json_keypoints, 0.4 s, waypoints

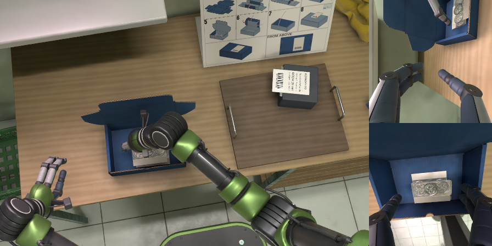R 482 160 91, 9 0 -100, -5 -100 0, 117, tips 0 -68 145, 12 67 146, -12 67 146. L 436 394 201, 76 -34 -55, -55 8 -83, 30, tips 0 24 146, 12 -23 147, -12 -23 147. Base. Camera 184 95 1354, 27 -4 -96, -17 -98 0
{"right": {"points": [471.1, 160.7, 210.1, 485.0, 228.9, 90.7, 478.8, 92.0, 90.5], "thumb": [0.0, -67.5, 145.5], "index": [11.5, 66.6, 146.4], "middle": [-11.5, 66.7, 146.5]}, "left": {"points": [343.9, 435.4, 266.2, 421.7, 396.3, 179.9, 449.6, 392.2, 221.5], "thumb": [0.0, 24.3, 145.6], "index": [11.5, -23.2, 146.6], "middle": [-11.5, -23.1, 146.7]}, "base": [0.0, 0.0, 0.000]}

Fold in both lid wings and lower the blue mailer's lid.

{"right": {"points": [456.6, 81.5, 244.2, 469.2, 133.7, 126.4, 492.8, 39.4, 127.2], "thumb": [0.0, -46.6, 145.5], "index": [11.5, 44.1, 146.3], "middle": [-11.5, 45.4, 146.4]}, "left": {"points": [344.0, 435.1, 266.8, 421.4, 395.8, 180.1, 449.6, 391.8, 221.9], "index": [11.5, -23.8, 147.2], "middle": [-11.5, -22.8, 146.6]}, "base": [-0.5, 0.4, 0.000]}
